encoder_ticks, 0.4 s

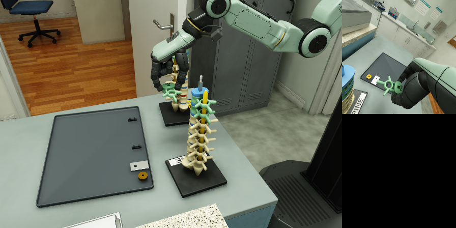R joints 6 30 87 -2 -81 7, 761 -60 259, 1 5 -100, 97 -22 0, 19, tips 19 30 148, 20 82 150, 8 53 77, -13 51 67. Torso joints 760. Base. Camera 984 610 686, -26 -75 -60, -95 32 0
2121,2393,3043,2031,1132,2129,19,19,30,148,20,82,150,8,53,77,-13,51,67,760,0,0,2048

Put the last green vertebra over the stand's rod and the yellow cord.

2086,2450,3132,2015,982,2147,3,20,46,145,22,67,146,8,53,77,-13,51,68,760,0,0,2048
